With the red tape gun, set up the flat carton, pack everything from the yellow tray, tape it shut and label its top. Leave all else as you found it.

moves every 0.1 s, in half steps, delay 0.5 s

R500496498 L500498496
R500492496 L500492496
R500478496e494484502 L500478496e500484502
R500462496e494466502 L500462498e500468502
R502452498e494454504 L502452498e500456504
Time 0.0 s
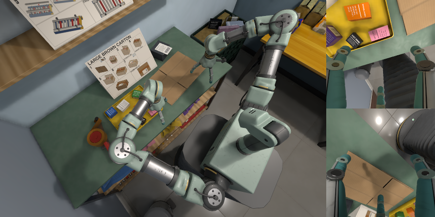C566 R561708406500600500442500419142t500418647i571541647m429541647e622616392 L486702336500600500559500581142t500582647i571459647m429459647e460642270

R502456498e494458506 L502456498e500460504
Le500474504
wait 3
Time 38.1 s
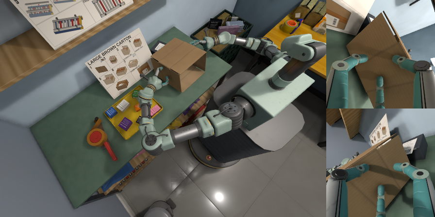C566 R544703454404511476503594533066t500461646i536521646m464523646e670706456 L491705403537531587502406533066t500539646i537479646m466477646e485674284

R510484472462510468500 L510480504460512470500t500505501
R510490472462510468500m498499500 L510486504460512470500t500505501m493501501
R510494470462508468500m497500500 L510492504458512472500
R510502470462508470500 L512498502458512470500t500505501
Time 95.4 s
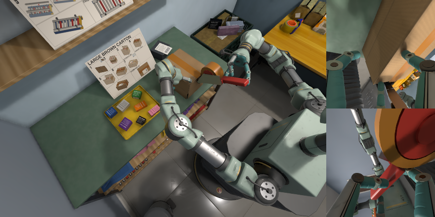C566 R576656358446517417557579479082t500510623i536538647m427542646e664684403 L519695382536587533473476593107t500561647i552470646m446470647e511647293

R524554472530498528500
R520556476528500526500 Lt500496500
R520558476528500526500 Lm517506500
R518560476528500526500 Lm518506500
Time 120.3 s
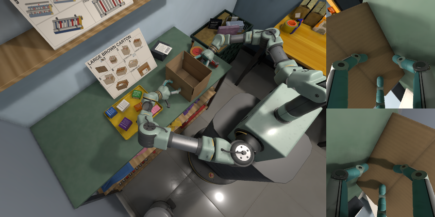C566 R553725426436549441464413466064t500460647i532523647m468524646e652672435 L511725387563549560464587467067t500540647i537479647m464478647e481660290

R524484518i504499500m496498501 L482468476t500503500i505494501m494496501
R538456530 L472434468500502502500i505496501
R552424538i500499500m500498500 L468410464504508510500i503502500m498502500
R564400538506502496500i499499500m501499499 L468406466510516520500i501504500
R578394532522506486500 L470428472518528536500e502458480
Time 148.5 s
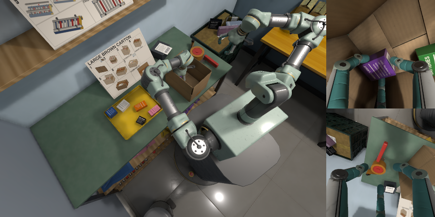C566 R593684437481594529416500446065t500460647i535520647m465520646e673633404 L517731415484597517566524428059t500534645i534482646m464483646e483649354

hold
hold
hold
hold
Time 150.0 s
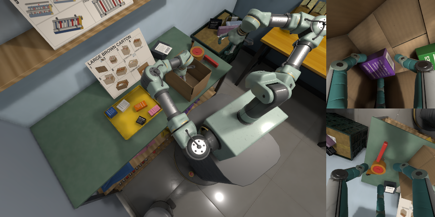C566 R593684436481594529416500446065t500460647i535520647m465520646e673633404 L517731415484597518566524428073t500544646i539478646m461478646e483649354

L482332490500492500500
L460356480500484500500
L422398462498466498500
L384438446498446498500
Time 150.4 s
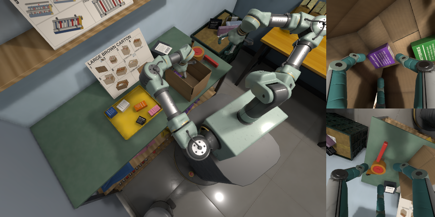C566 R593684437481594529416500446065t500460647i535520647m465520646e673633404 L517717415484597518566524428078t500547646i541477646m460477646e483640352

L354472431498432498500
L340490425498424498500
L336500421500424498500
L336508421500422498500
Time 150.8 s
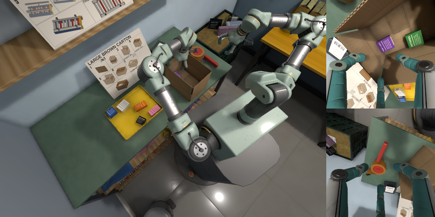C566 R593684436481594529416500446065t500460647i535520647m465520646e673633404 L515692414483597517568524431078t500547646i541477646m460477646e485625346

L342528417500422498500
L350548415498422498500
L358570411498422498500
L362582411498422498500
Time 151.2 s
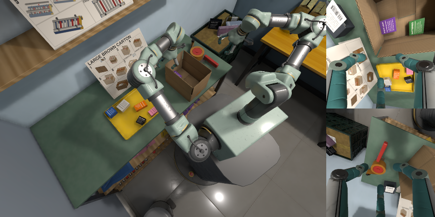C566 R593684436481594529416500446065t500460647i535520647m465520646e672633404 L496685405480597511586523454078t500547646i541476646m460477646e475620336

L364588409500422498500
L366590409500424498500
L366590407502424500500
L366592407500424500500
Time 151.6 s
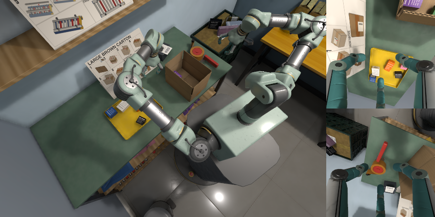C566 R593684436481594529416500446065t500460647i535520647m465520646e673634404 L471688393479598502597521493078t500547646i541476646m460477646e463622325

L366592407502422500500
L372588412500426498500
L406564434502446498500
L444536460500468500500
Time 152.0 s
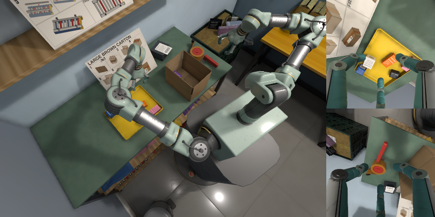C566 R593684437481594529416500446065t500460647i535520647m465520646e673634404 L450701380481598493593520532078t500547646i541476646m460477646e453631315

hold
hold
hold
hold
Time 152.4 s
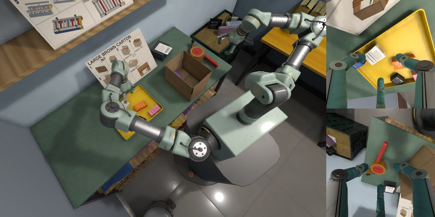C566 R593684436481594529416500446065t500460647i535520647m465520646e673634404 L430715367486598487572519567078t500547646i541476646m460477646e445641305

hold
hold
L502498498
L504498500
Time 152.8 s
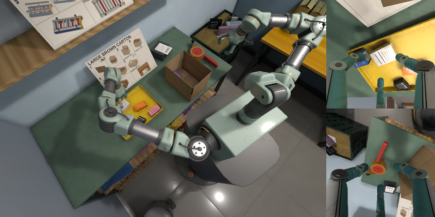C566 R592684436481594529416500446065t500460647i535520647m465520646e673634404 L423720362489598485562519576078t500547646i541476646m460477646e444645303

hold
hold
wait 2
L504526498
L506554498500498500500
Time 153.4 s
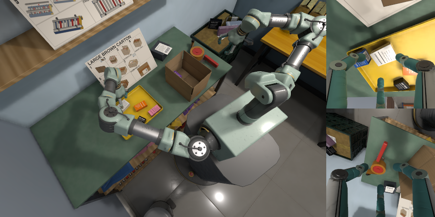C566 R592684436481594529416500446065t500460647i535520647m465520646e673634404 L423720362488598485562519576078t500547646i541476646m460477646e444645303

L508568498
L506564500
L504554498502498500500
L502544498
L502530498
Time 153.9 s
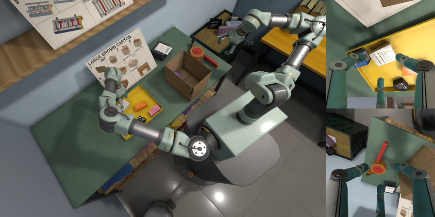C566 R593684436481594529416500446065t500460647i535520647m465520646e673634404 L423720362488598485562519576078t500547646i541476646m460477646e444645303

hold
hold
hold
hold
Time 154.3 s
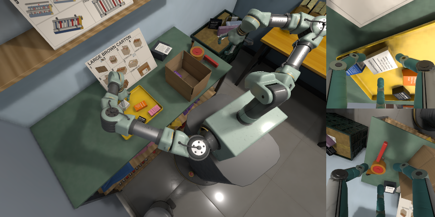C566 R592684436481594529416500446065t500460647i535520647m465520646e673634404 L424731362489598485562519576078t500547646i541476646m460477646e443651305

Lt500492500i493504500m507504500
L500498496t500499500i498501500m502501500
Lt500494499i493504499m508504499
Lt500489498i486508497m514508497
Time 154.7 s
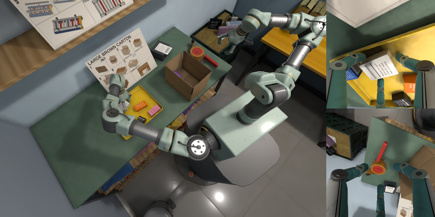C566 R593684436481594529416500446065t500460647i535520647m465520646e673634404 L424735362489598485561519577078t500547646i541476646m460477646e443654305

Lt500485497i482510496m518510496
hold
Lt500487497i484509496m516509496
hold
hold
